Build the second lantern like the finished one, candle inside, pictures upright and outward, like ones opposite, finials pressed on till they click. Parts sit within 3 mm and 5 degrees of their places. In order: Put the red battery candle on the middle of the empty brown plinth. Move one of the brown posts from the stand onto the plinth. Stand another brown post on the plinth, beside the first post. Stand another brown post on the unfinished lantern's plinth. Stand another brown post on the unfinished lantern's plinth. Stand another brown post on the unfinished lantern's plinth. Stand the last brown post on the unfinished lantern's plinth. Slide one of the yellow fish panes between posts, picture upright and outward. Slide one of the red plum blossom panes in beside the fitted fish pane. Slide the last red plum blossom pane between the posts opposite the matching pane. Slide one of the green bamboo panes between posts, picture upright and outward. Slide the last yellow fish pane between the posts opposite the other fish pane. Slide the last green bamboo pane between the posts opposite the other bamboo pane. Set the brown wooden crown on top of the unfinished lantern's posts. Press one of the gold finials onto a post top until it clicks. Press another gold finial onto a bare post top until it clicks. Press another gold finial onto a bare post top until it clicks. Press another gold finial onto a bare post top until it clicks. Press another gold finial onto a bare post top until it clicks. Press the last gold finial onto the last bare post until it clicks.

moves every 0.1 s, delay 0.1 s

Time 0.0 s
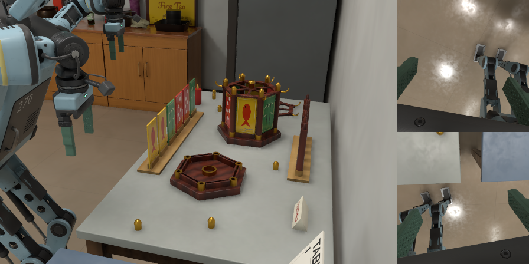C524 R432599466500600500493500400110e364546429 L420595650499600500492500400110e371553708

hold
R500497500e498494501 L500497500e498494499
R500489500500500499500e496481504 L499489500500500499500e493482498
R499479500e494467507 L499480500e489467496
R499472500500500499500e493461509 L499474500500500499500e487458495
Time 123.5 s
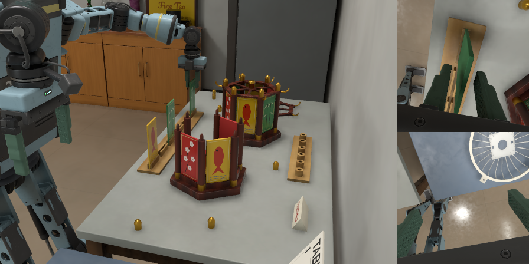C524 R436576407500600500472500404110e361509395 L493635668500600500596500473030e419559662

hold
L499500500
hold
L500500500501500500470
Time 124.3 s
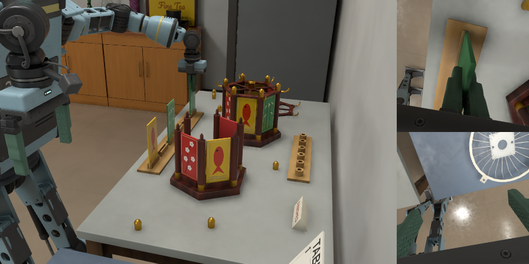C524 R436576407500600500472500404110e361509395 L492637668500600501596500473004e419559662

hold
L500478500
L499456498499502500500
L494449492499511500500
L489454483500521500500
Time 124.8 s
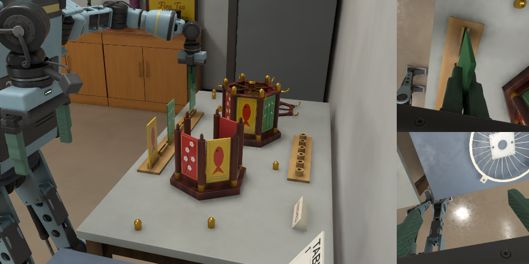C524 R436576407500600500472500404110e361509395 L492625667500600500595500470004e417557663

L483460469501528500500
L477464457500532500500
L474467451500534500500e484494506
L475468450500535501500e489498503
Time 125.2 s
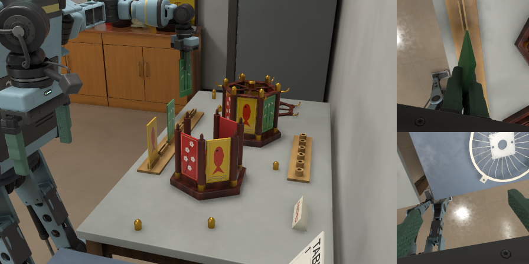C524 R436576407500600500472500404110e361509395 L484607653501600501574500433004e410551665

L477468449500535501500e497499501
L477470448500535501500e503500499
L479471446500535500500
L480477444500535501500
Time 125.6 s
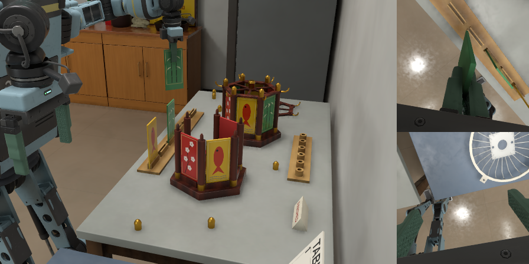C524 R436576407500600500472500404110e361508395 L473592627501600501524501403004e408550666

L482486441500534501500
L484495438500534501500
L487499436499535501500
L490500435499535501500
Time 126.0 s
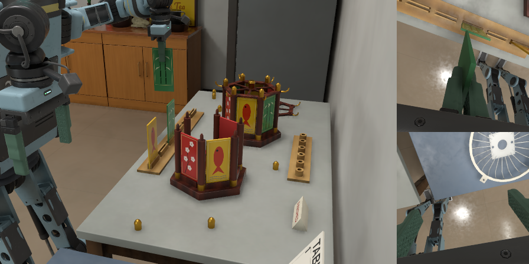C524 R436576407500600500472500404110e361508395 L467589604500600501479501402004e418552662

L495500435500534500500e552506466
L499500435500534500500
L504500436500534500500
L509501437500534500500e546498449
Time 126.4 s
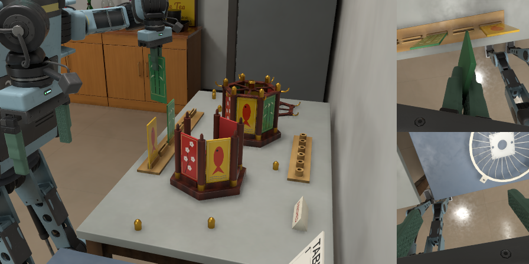C524 R436576407500600500472500404110e361508396 L466589573500600501428500431004e446556643

L515502442500532500500e537489453
L518508450500530500500e528490458
L516525464500529500500e517504471
L512541477499528500500e508517483
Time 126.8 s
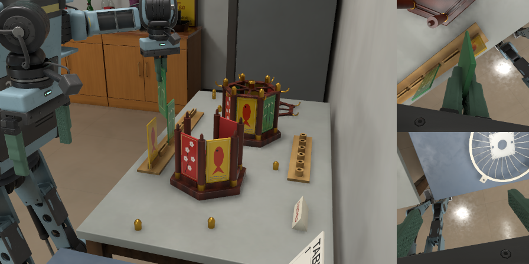C524 R436576407500600500472500404110e361509395 L472592553500600501406500466004e457553628

L509555486499530500500e503525491
L509561490500532500500e501527494
L509555492500528500500
L511545493500522500500
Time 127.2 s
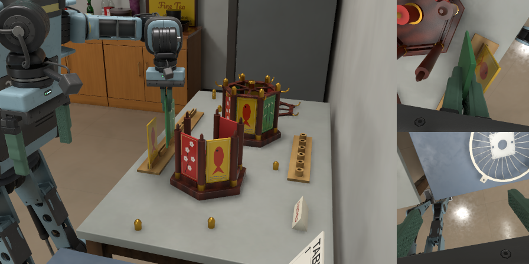C524 R436576407500600500472500404110e361508395 L477617546500600500401499515004e460564620

L517531493500512500500
L522517493
L516506496
hold
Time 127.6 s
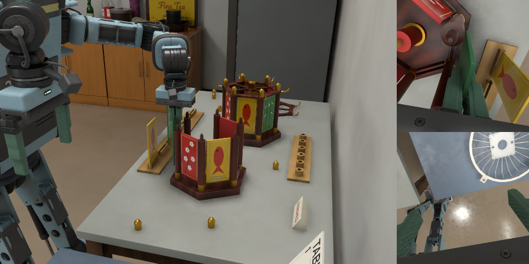C524 R436576407500600500472500404110e361508395 L484627543499600501403499526004e461568616

hold
L500500501
hold
L505502499499500502500
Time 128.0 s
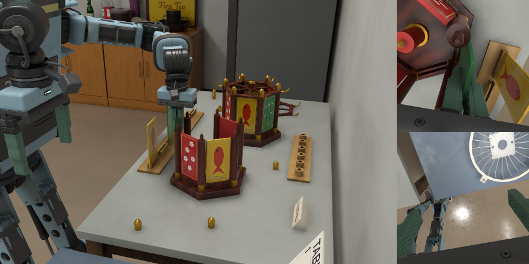C524 R436576407500600500472500404110e361508395 L484627543500600500403500526004e461568616

L508503498499500503500
L506505499500500503500
L503507500
L502506499
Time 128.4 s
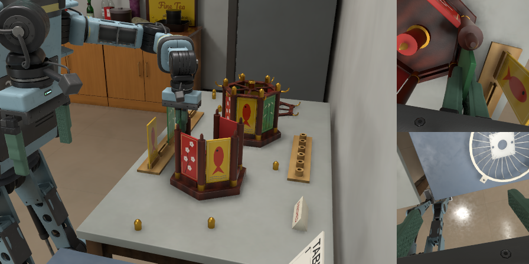C524 R436576407500600500472500404110e361508395 L487628543496600500403496526004e461569614

L503504499
L504504499
L505503500
L505503499
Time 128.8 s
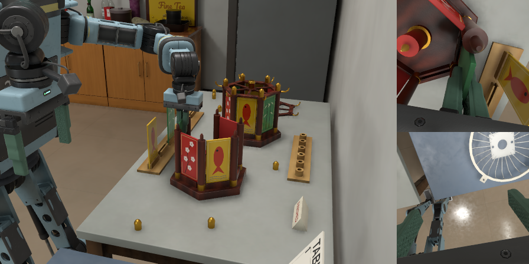C524 R436576407500600500472500404110e361508395 L488628542496600501403496526004e462569613

L504502499
L504502499
L504502499
L502502499499500498500
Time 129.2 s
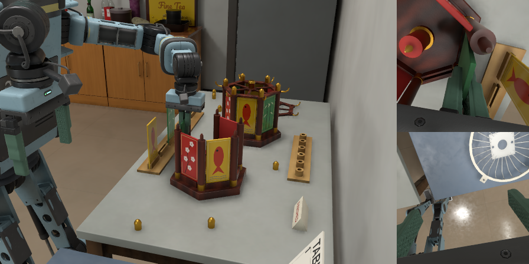C524 R436576407500600500472500404110e361508395 L489629542495600500403495525004e462570613

L500504499499500497500
L498507500
L497509501500500497500
L497511501
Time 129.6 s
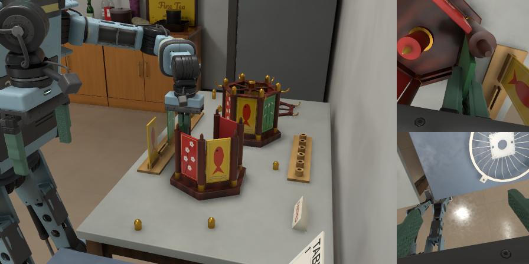C524 R436576407500600500472500404110e361508395 L488632542498600500403498525004e461571614

L497510501
L498509501500499499500
L499509501500498500500
L500507500500497501500
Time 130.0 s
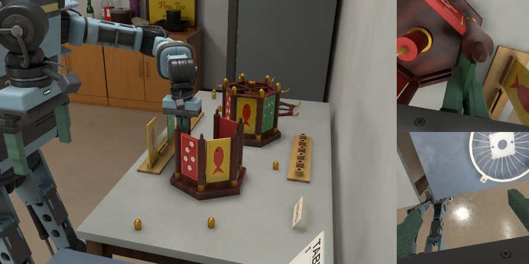C524 R435576407500600500472500404110e361508395 L488634542500600499403500525004e461572614

L500506500500497501500
L499505500
L499505501500498500500
hold
hold
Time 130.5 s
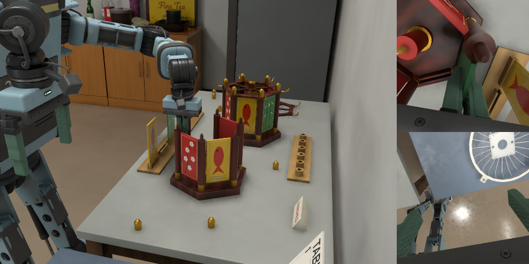C524 R436576407500600500472500404110e361508395 L488634542499600500403499523004e461572614

L500500500500500500500
hold
hold
hold
L500500500500500500526
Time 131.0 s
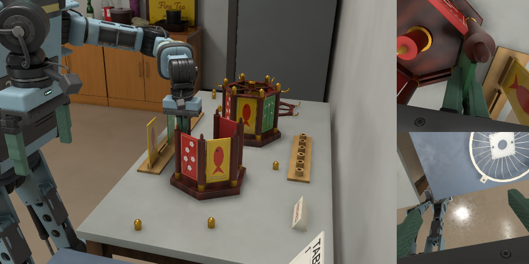C524 R436576407500600500472500404110e361508395 L488633542499600500403499523004e461572614

hold
hold
hold
hold
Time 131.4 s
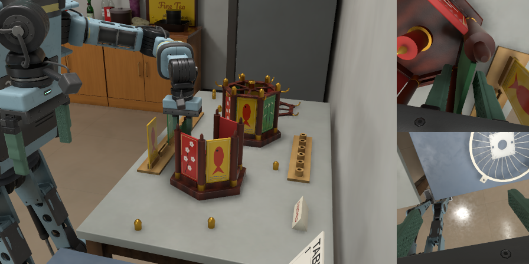C524 R436576407500600500472500404110e361508395 L488633542499600500403499523030e461572614

hold
hold
hold
hold
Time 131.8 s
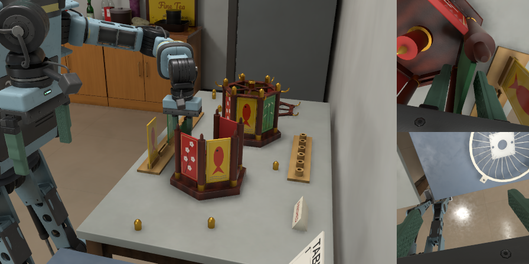C524 R436576407500600500472500404110e361508395 L488633542499600500403499523030e461572614

L499474500500498500500
L498449501
L494448504500500500500
L487465507
